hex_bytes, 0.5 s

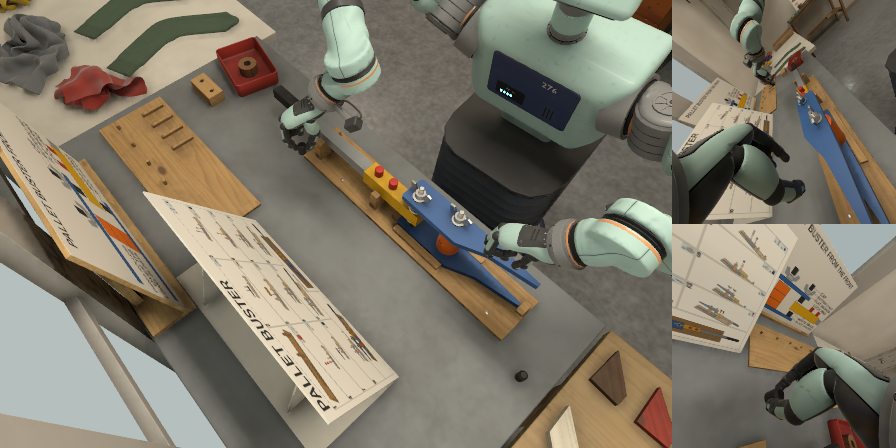R -77 672 550, 0 100 0, -100 0 -2, 5, tips 13 26 104, 13 49 105, 5 37 54. L 249 636 295, -1 100 0, 89 1 -46, 17, tips 13 -19 104, 13 -60 105, 5 -37 62. Base. Camera 1669, -1 87 49, 100 1 0

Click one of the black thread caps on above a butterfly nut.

9B84866447FD8053F5FFF80080080080080080080080080044DC3392F7E17FF4B1CD98017EE7FA7FF8127F8800800800800800800
